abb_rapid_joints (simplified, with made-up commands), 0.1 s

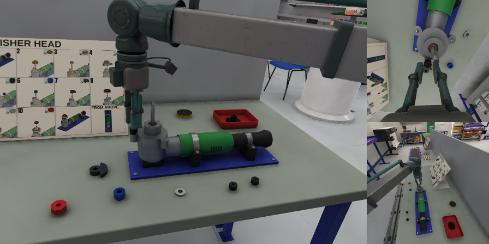R joints 37 92 242 242 0 -92 127, 808 -562 134, 0 0 -100, -28 96 0, 23. Torso joints 687. Base. Camera 846 -4 403, -25 -86 -44, -97 25 7
MoveAbsJ [36.5,92.1,242.3,242.3,-0.1,-92.2,127.1], v10, fine, tool0;
g_MoveTo 23.0;
Set_torso [686.6];
Set_base [0.0,0.0,0.0];

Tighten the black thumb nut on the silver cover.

MoveAbsJ [36.5,92.4,242.2,242.2,-0.1,-92.5,88.6], v40, fine, tool0;
Set_base [-0.2,0.0,0.0];
